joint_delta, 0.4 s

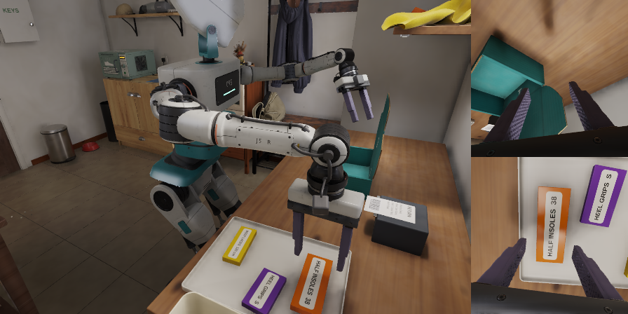R joints 101 52 -106 56 102 -86 -80, 562 -468 71, 3 4 -100, -99 13 -2, 78. L joints 84 49 -66 85 89 -75 -8, 618 220 170, 41 -39 -83, 68 73 -1, 66. Torso joints 278. Base. Camera 582 -931 519, -37 82 -44, 92 40 -2

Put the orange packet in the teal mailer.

R484479499444486489416500 L500499500500500500500500
